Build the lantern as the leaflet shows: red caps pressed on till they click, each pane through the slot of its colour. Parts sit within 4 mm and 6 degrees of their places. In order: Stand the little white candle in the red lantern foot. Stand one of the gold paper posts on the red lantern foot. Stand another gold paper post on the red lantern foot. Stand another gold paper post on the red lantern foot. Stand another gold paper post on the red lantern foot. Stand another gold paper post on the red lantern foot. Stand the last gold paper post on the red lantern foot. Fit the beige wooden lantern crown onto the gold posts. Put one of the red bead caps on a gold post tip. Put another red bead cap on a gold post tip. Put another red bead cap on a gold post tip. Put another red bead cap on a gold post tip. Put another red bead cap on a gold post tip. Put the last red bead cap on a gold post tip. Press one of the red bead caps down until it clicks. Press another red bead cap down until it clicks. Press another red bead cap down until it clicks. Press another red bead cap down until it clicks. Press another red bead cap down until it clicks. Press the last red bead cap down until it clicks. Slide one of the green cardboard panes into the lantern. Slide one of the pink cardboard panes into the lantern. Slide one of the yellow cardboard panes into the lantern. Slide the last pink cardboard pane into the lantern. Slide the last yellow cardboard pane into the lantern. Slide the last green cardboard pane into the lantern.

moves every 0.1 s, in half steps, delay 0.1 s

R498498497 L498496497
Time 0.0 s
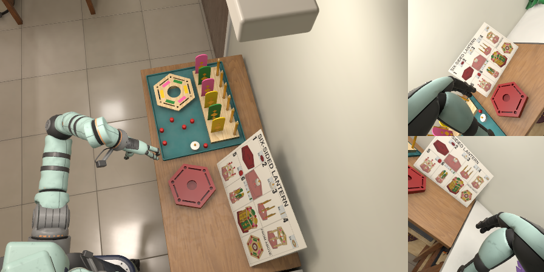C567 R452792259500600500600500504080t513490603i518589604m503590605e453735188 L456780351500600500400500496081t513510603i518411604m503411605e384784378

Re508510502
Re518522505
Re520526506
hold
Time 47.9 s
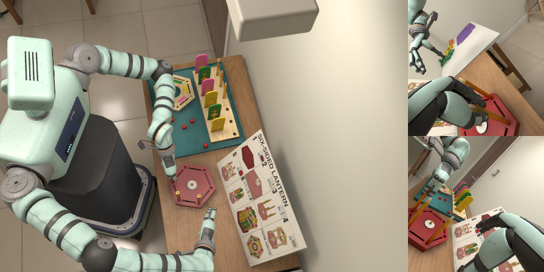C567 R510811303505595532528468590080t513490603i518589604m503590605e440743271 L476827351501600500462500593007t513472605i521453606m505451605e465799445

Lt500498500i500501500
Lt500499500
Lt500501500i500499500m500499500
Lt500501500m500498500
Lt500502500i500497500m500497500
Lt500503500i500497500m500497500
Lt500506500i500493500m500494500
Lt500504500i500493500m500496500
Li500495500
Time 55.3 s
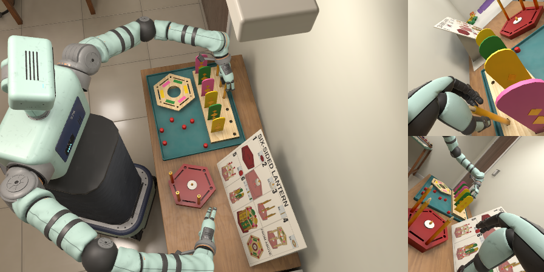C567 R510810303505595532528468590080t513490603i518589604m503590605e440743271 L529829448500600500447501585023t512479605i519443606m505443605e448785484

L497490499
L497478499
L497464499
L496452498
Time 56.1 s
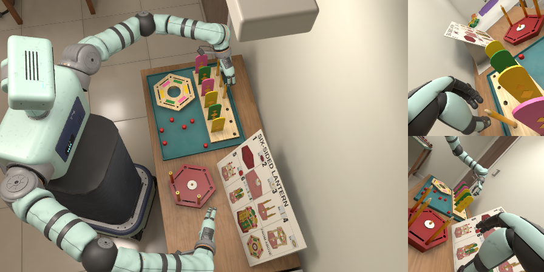C567 R510810303505595532528468590080t513490603i518589604m503590605e440743271 L529818448501600500447501585023t513479605i520443605m505443605e448780486

hold
hold
hold
hold
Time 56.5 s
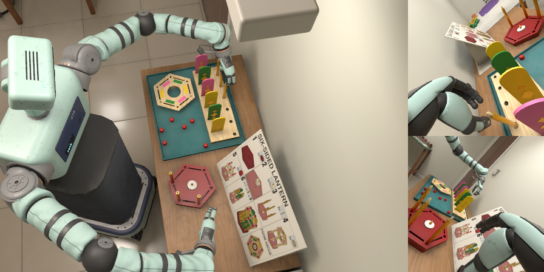C567 R510810303505595532528468590080t513490603i518589604m503590605e440743271 L529817448500600500447501585023t513479605i520443605m505443605e448780486

hold
L497508499
L499522498
L499534498
L497542499t500497500i500503500m500502500
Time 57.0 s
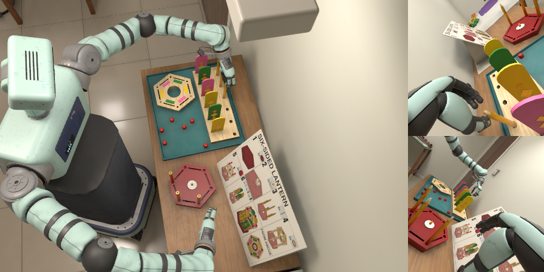C567 R510810303505595532528468590080t513490603i518589604m503590605e440743271 L529821448501600500447501585023t513479605i520443605m505443605e448781486

L497538499t500494500i500505500m500504500
L497526499
L497512499t500495500i500505500m500504500
Lt500495500i500505500m500504500
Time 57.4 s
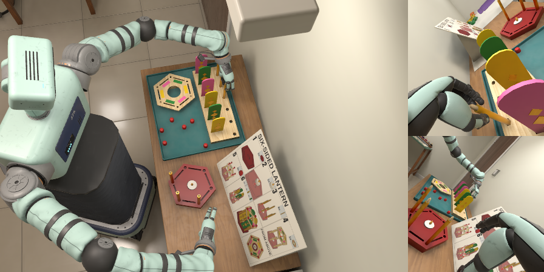C567 R510810303505595532528468590080t513490603i518589604m503590605e440743271 L529829448500600499447501585014t513474605i520447605m505447605e448785484

Lt500495500i500505500m500504500
Lt500495500i500505500m500504500
Lt500500499i500501500m500504501
Lt500500499m500504500
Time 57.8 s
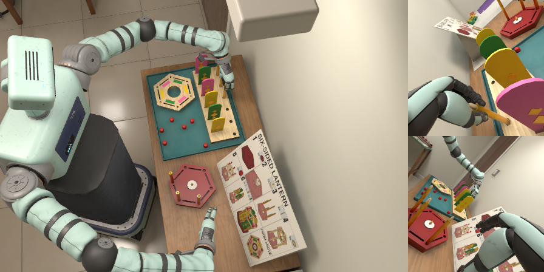C567 R510810303505595532528468590080t513490603i518589604m503590605e440743271 L529829448500600500447501585007t512470605i520451606m505451605e448786484

Lt500496499i499503499m500500499
Lm500499499
hold
Lt501496499
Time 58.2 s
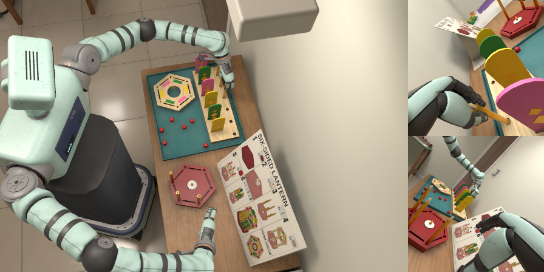C567 R510811303505595532528468590080t513490603i518589604m503590605e440743271 L530829448500600500447501585007t512470605i520451606m505451605e448786484

L497494499i500503499m500501500
L497480499
L498462497
L501450490
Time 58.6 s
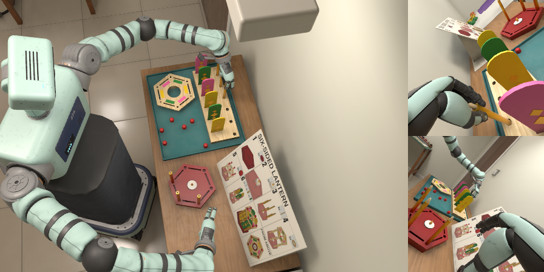C567 R510810303505595532528468590080t513490603i518589604m503590605e440743271 L530826448501600500447501585006t512470605i521452606m505451605e448785485

L506444477
L515440453
L521436429
L521440415500502500500
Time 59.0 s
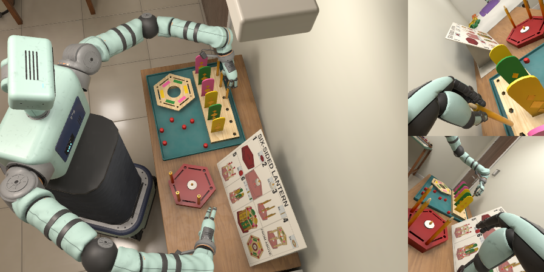C567 R510810303505595532528468590080t513490603i518589604m503590605e440743271 L532815441500600500447500585006t512470605i521452606m505451605e452780484

L517444408
L512448404499502498500
L506454401499502498500
L500462400499502498500
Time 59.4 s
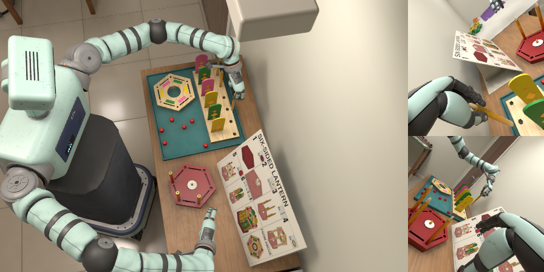C567 R510811303504595532528468590080t513490603i518589604m503590605e440743271 L536803420501600500448500586006t512470605i521452606m505451605e461776475

L495466396500504500500
L490474395
L485480395499502498500
L479488397
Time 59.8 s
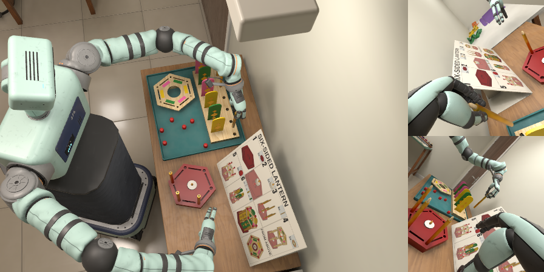C567 R510811303505595532528468590080t513490603i518589604m503590605e440743271 L536798398500600500450500587006t512470605i521452606m505451605e470773463

L472496397499502498500
L468504399499504498500
L465510401e514518436
L460520404498502501500
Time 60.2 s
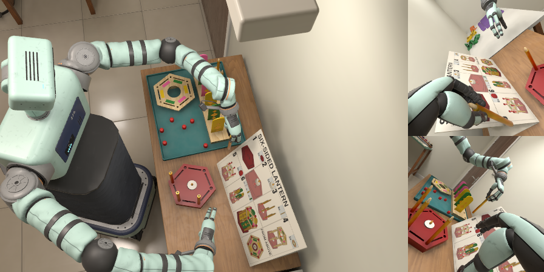C567 R510811303505595532528468590080t513490603i518589604m503590605e440743271 L530798375501600500452501588006t512470605i521452606m505451605e474773451

L456530409498502501500
L455542415499504498500
L455552422
L457564437
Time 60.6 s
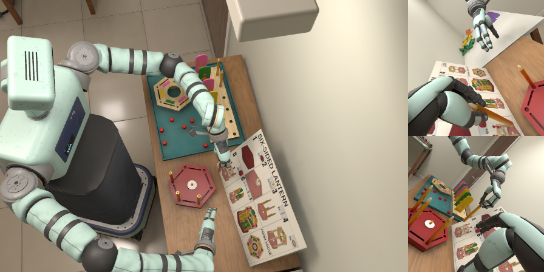C567 R510811303505595532528468590080t513490603i518589604m503590605e440743271 L521806355501600500454501589006t512470605i521452606m505451605e476779439

L464570452
L476562470500502500500
L488544489
L494522499
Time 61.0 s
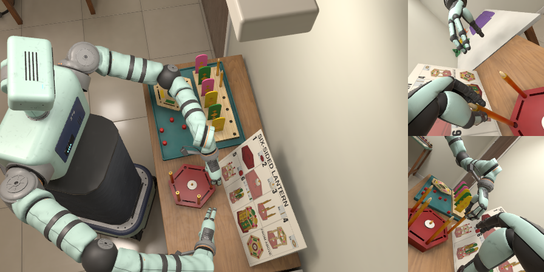C567 R510811303505595532528468590080t513490603i518589604m503590605e440743271 L515821345501600500454500589006t512470605i521452606m505451605e473787432

hold
hold
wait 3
L499496506
hold
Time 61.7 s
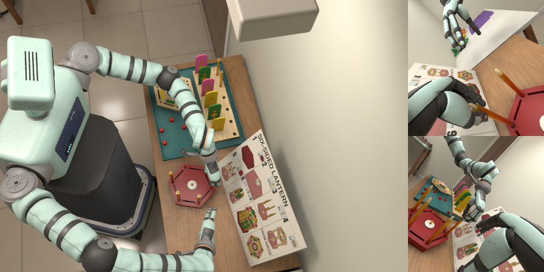C567 R510811303505595532528468590080t513490603i518589604m503590605e440743271 L515823345501600500454501589006t512470605i521452606m505451605e473788432

hold
hold
L496500500
L497504499
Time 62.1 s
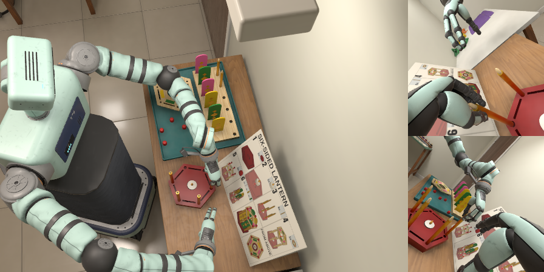C567 R510811303505595532528468590080t513490603i518589604m503590605e440743271 L515823345501600500454501589006t512470605i521452606m505451605e473788432

L497504499
L498504501
L498508501
L497512502
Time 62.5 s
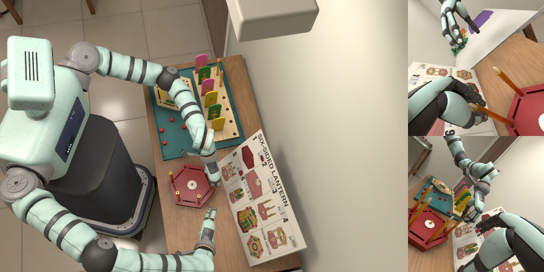C567 R510811303505595532528468590080t513490603i518589604m503590605e440743271 L515825345501600500454501589006t512470605i521452606m505451605e472789432

L498512504
L499510506
hold
hold
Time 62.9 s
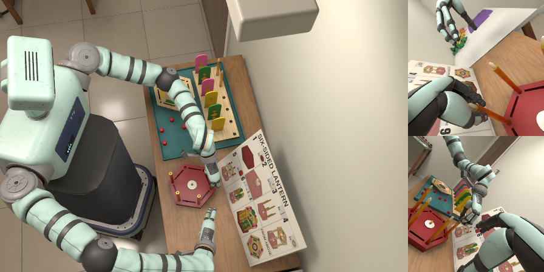C567 R510811303505595532528468590080t513490603i518589604m503590605e440743271 L515828346501600500454501589006t512470605i521452606m505451605e471791432

hold
hold
hold
L498494501
L499490503
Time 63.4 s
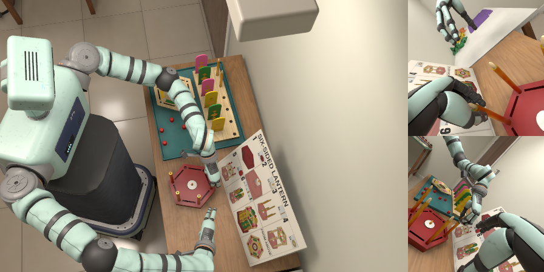C567 R510811303505595532528468590080t513490603i518589604m503590605e440743271 L515827346501600500454501589006t512470605i521452606m505451605e471791432

L499490503
L498494504
hold
hold
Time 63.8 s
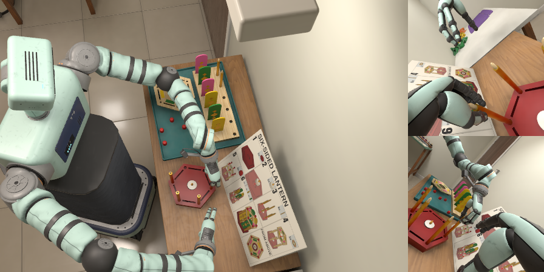C567 R510811303505595532528468590080t513490603i518589604m503590605e440743271 L515827346501600500454501589006t512470605i521452606m505451605e472790432

L498496501
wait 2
L499494503
L499492503
L498496504
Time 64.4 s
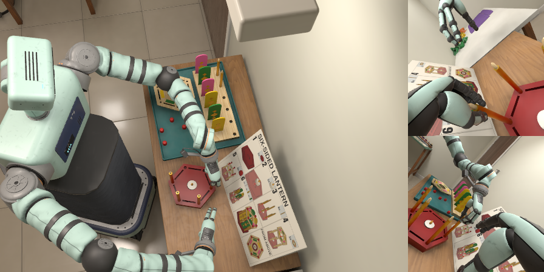C567 R510811303505595532528468590080t513490603i518589604m503590605e440743271 L515826346501600500454501589006t512470605i521452606m505451605e472790432

L497500502
L498504501
L498506501
hold
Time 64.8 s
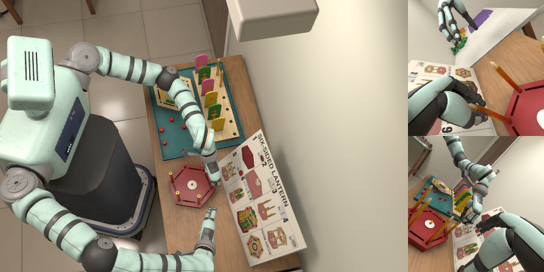C567 R510811303505595532528468590080t513490603i518589604m503590605e440743271 L515827346501600500454501589006t512470605i521452606m505451605e472790432

hold
hold
L497508499
L496518498
L497514499
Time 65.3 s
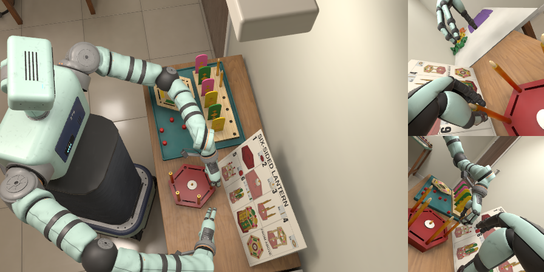C567 R510810303505595532528468590080t513490603i518589604m503590605e440743271 L515828346501600500454501589006t512470605i521452606m505451605e471791432

hold
L498500501
hold
Li499502500
Lt500499500i500501500
Lt500501500i500499500m500499500
Lt500502500i500499500m500498500
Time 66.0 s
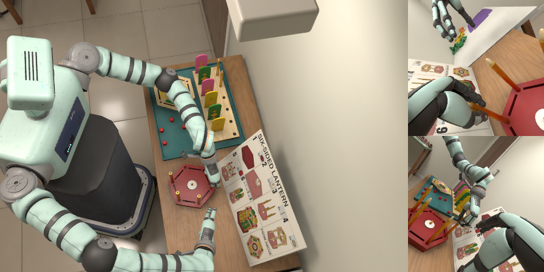C567 R510811303505595532528468590080t513490603i518589604m503590605e440743271 L515830346501600500454501589006t512470605i520452606m505451605e471792432

Lt500502500i500498500m500497500
Lt500503500i500497500m500497500
Lt500505500i500494500m500495500
hold
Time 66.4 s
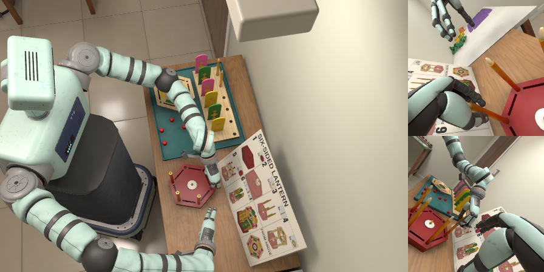C567 R510811303505595532528468590080t513490603i518589604m503590605e440743271 L515830346501600500454501589011t512472605i521450606m505448605e471792432

Lt501503500
hold
hold
hold
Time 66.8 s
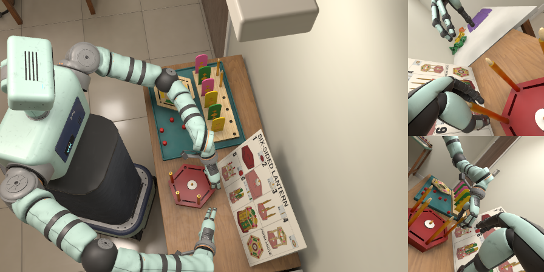C567 R510810303505595532528468590080t513490603i518589604m503590605e440743271 L515830346501600500454501589019t512476605i521445606m505445605e471792432

L498494501t500501500i499499500m500499500
L498478501t500502500i499498500m500498500
L497460502
L496440505m500499500
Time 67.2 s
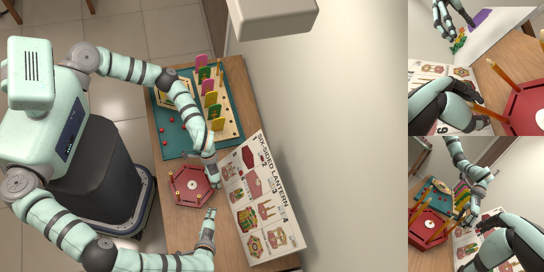C567 R510811303505595532528468590080t513490603i518589604m503590605e440743271 L515829346501600500454501589021t513477605i520444606m505444605e471791432

L499426513
L502424532498498501500
L505430556
L506444579500496500500
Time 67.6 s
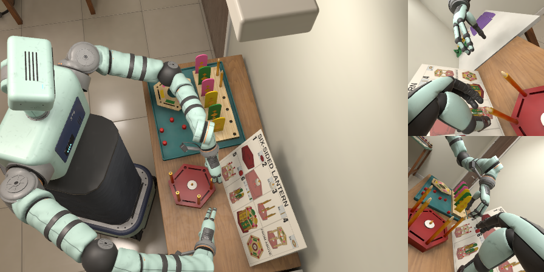C567 R510811303505595532528468590080t513490603i518589604m503590605e440743271 L515814349501600499454501589023t513478605i520443606m505443605e474784436

L508458597
L507470607501496502500
L508480609501496502500
L509490611501496502500
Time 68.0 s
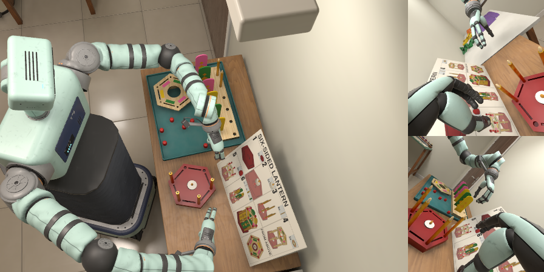C567 R510811303505595532528468590080t513490603i518589604m503590605e440743271 L517805369501600499451501587023t513478605i520443606m505443605e472779452

L509496611501494502500e465498572
L510498608500494500500
L510500608500494500500
L508504609501494502500
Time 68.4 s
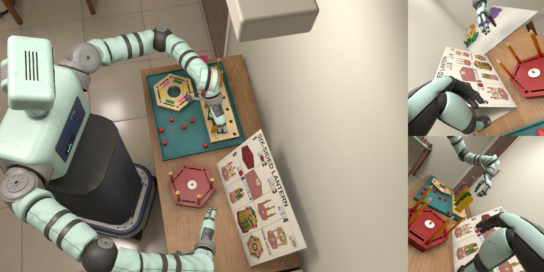C567 R510811303505595532528468590080t513490603i518589604m503590605e440743271 L519804393501600499448501585023t513478605i520443606m505443605e464778469

L508508609501496502500
L510508608500496500500
L509510606502494499500
L507512607503494501500
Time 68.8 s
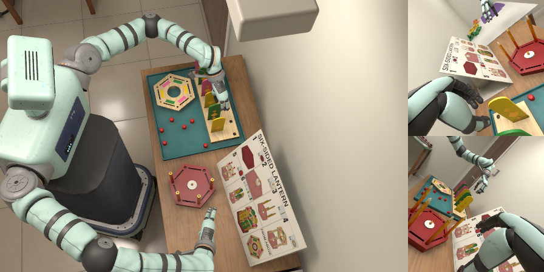C567 R510810303505595532528468590080t513490603i518589604m503590605e440743271 L522806417501600499445502583023t513478605i520443606m505443605e454776483

L507514607501496502500
L508516604501496502500e471504521
L508518602502496499500
L508520602502496499500
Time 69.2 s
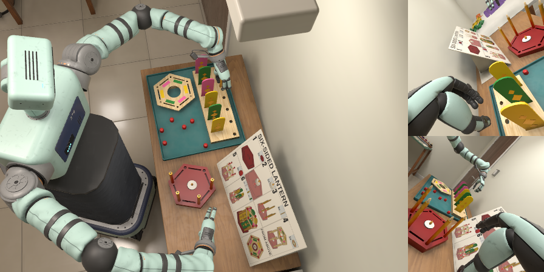C567 R510810303505595532528468590080t513490603i518589604m503590605e440743271 L524809441500600499442501581023t513478605i520443606m505443605e446774490

L507522596
L504522569501496502500
L500520540
L499510517
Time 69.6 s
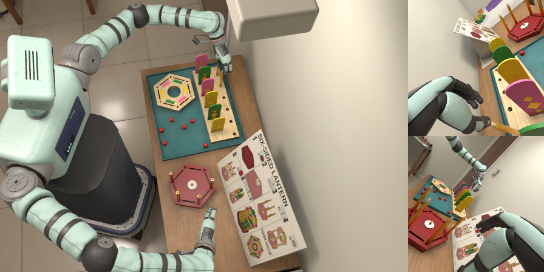C567 R510810303505595532528468590080t513490603i518589604m503590605e440743271 L526815461500600499440501580023t513478605i520443606m505443605e442776492

L499500503502500499500
hold
hold
hold
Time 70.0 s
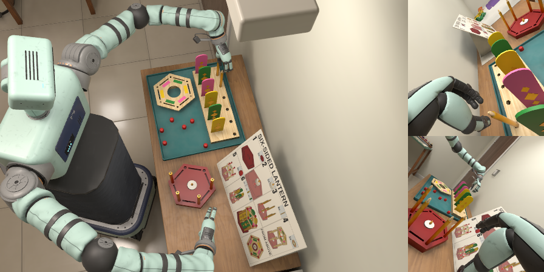C567 R510811303505595532528468590080t513490603i518589604m503590605e440743271 L526817463500600499440501580023t513478605i520443606m505443605e442776492

hold
L496496498
L497494495
hold
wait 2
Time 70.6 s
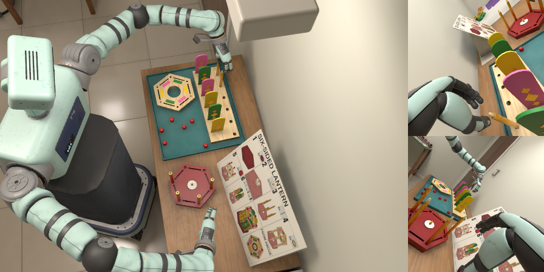C567 R510810303505595532528468590080t513490603i518589604m503590605e440743271 L526816463500600500440501580023t513478605i520443606m505443605e442776492

L497510499
L496524500
L496536500
L496544498t500496500i500505500m500503500
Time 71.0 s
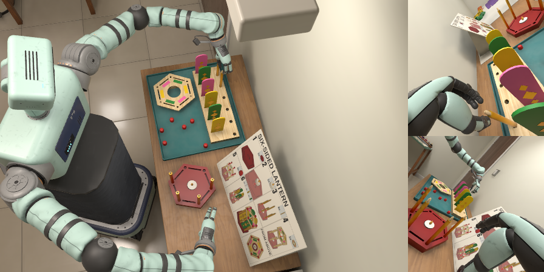C567 R510810303505595532528468590080t513490603i518589604m503590605e440743271 L526820463500600500440501580023t513478605i520443606m505443605e441778492

L496538498t500494500i500507500m500505500
L497528499t500494500i500507500m500505500
L497512499t500494500i500507499m500505500
Lt500495500i500507499m500505500
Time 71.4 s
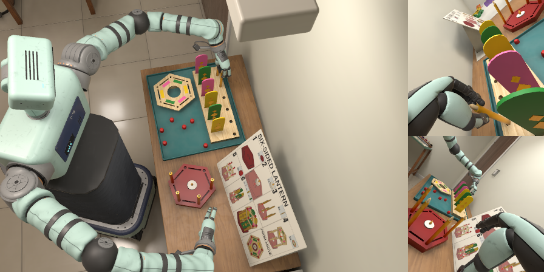C567 R510810303505595532528468590080t513490603i518589604m503590605e440743271 L526829463500600499440501580012t513473605i520450606m505447605e441783490

L496496498t500495500i500507500m500505500
Lt500500499i500501500m500505500
Li500500499m500506500
Lt501495499i499506498m500501499
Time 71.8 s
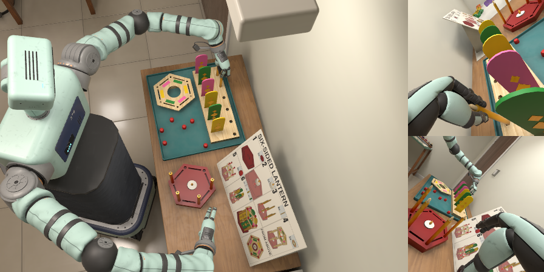C567 R510810303505595532528468590080t513490603i518589604m503590605e440743271 L526829463500600500440501580007t512472605i520453607m505452606e441783490

hold
hold
Li499504499
hold
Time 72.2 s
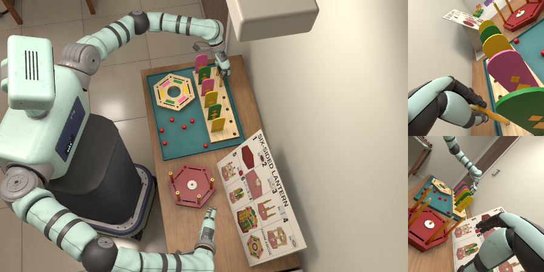C567 R510810303505595532528468590080t513490603i518589604m503590605e440743271 L526829463500600500440501580006t512471605i521454606m505452605e441783490

L497494499
L497480499
L499462498
L498442497
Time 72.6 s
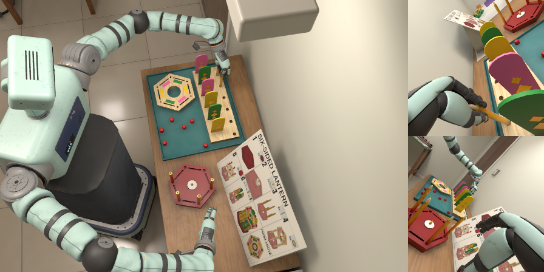C567 R510811303504595532528468590080t513490603i518589604m503590605e440743271 L526826463500600500440500580006t512471605i521454607m505452605e441782491

L497426492
L499412479
L499404465500502500500
L500408448
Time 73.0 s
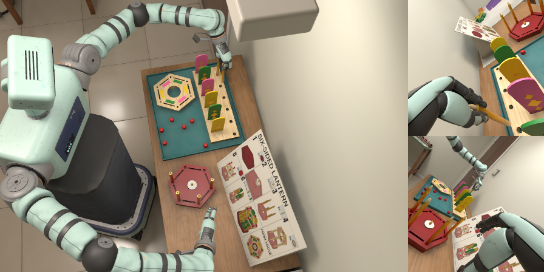C567 R510810303505595532528468590080t513490603i518589604m503590605e440743271 L526810460501600500440500580006t512471605i521454607m505452605e442774493

L498414435
L496420427500502500500
L493430419
L489438412497502499500
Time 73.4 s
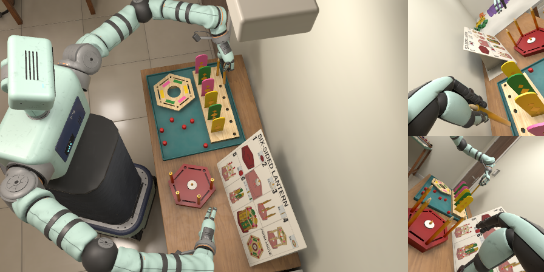C567 R510811303504595532528468590080t513490603i518589604m503590605e440743271 L526792445500600500441500581006t512471605i521454607m505452605e447766491

L487448409
L482458405500504500500
L477466401
L473478399497502499500
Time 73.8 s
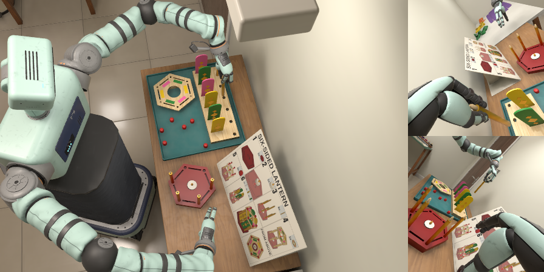C567 R510810303505595532528468590080t513490603i518589604m503590605e440743271 L523782425500600501442500582006t512471605i521454607m505452605e454762486

L469488401497502499500
L463498402
L457508404499502498500
L453520409499504498500
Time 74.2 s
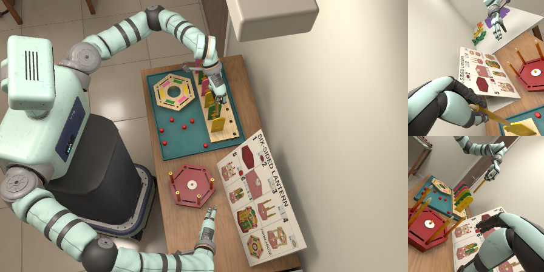C567 R510811303505595532528468590080t513490603i518589604m503590605e440743271 L516781403501600500443500582006t512471605i521454607m505452605e461762478

L449530414
L448540419498502501500e523534459
L447548425498502501500e521542458
L445558433
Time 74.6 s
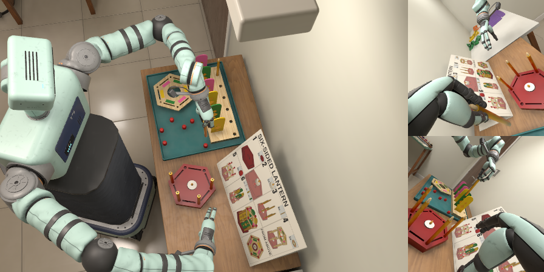C567 R510810303505595532528468590080t513490603i518589604m503590605e440743271 L506789384501600500445501583006t512471605i521454607m505452605e467766470

L445564440500502500500
L448570448
L450576456500502500500
L454582465
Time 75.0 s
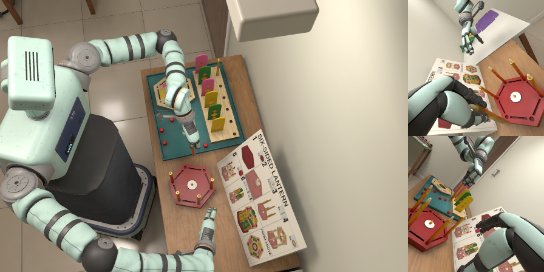C567 R510810303505595532528468590080t513490603i518589604m503590605e440743271 L494805371501600500446500584006t512471605i521454607m505452605e469776463

L462582474497502499500
L474566486e478556488
L487544494500502500500e483538492
L496520500
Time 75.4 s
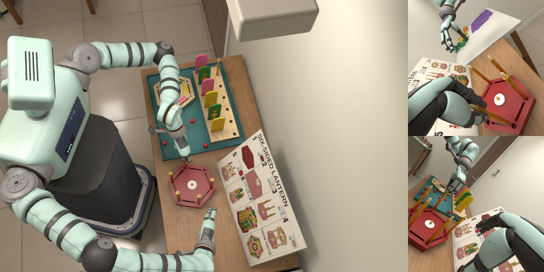C567 R510810303505595532528468590080t513490603i518589604m503590605e440743271 L488821366501600499447501585006t512471605i521454607m505452605e466789459

hold
L498498501
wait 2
L498496501
L499496503
hold
